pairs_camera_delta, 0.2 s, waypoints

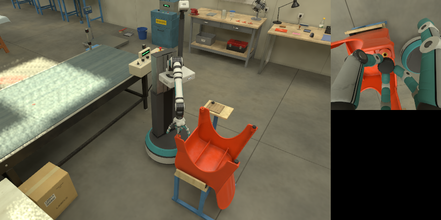R 111 174 1889, 0 78 62, 15 -61 78, 29, tips 0 -22 146, 90 -29 145, 14 19 146, -13 18 147, -88 -29 146. Base. Camera 1840, 0 -78 -62

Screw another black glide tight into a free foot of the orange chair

position x=+1 y=+0 z=+1 grip=-15 thumb thumb_x=+0 thumb_y=+8 thumb_z=-4 index index_x=+1 index_y=+0 index_z=+0 middle middle_x=-5 middle_y=-5 middle_z=-3 ring ring_x=+6 ring_y=-8 ring_z=-5 little little_x=+0 little_y=+0 little_z=+0 | base forward=+0 left=+0 turn_left=+0.0
